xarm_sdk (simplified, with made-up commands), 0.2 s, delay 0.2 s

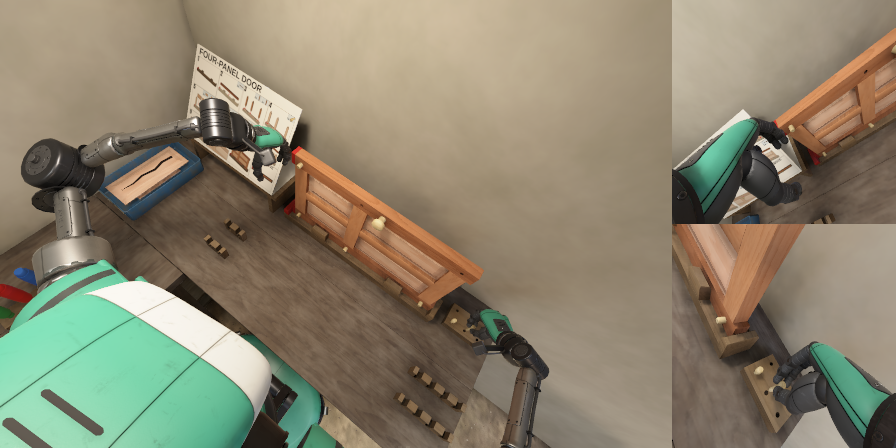R 576 -434 93, 1 0 -100, 86 50 1, 3, tips 16 37 124, 24 53 125, 6 57 125, -10 40 61, -21 40 55. L 471 236 380, -2 0 -100, -100 2 2, 60, tips 15 -9 124, 24 -85 125, 6 -84 125, -10 -40 66, -21 -39 60. Base. Camera 139 -117 964, 45 21 -87, 59 -80 12
right.set_servo_cartesian([575.6, -434.0, 92.8, 179.4, 0.6, 120.2])
right.set_gripper_position(23)
right.move_thumb(16.3, 37.5, 123.6)
right.move_index(24.0, 53.3, 125.0)
right.move_middle(5.5, 56.8, 125.1)
right.move_ring(-9.7, 40.2, 60.5)
right.move_little(-20.9, 40.0, 54.6)
left.set_servo_cartesian([471.3, 236.4, 380.1, 179.1, -0.2, -91.0])
left.set_gripper_position(534)
left.move_thumb(14.8, -9.1, 124.0)
left.move_index(23.6, -84.7, 125.3)
left.move_middle(6.0, -84.1, 125.4)
left.move_ring(-10.3, -40.4, 66.2)
left.move_little(-21.3, -39.3, 59.7)
base.move(0.0, 0.0, 0.0)

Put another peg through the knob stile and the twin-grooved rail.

right.set_servo_cartesian([526.8, -392.9, 109.4, 171.3, 11.9, 129.0])
right.set_gripper_position(0)
right.move_thumb(16.0, 50.3, 119.2)
right.move_index(22.3, 47.8, 123.1)
right.move_middle(5.8, 50.0, 121.8)
right.move_ring(-9.6, 41.1, 57.3)
right.move_little(-20.9, 39.9, 52.7)
left.set_servo_cartesian([471.0, 236.3, 380.2, 179.1, -0.2, -91.0])
left.set_gripper_position(536)
left.move_thumb(14.8, -9.0, 124.0)
left.move_index(23.6, -85.1, 125.3)
left.move_middle(6.0, -83.9, 125.4)
left.move_ring(-10.4, -40.4, 66.3)
left.move_little(-21.0, -39.4, 59.7)
base.move(0.1, 0.1, 0.0)
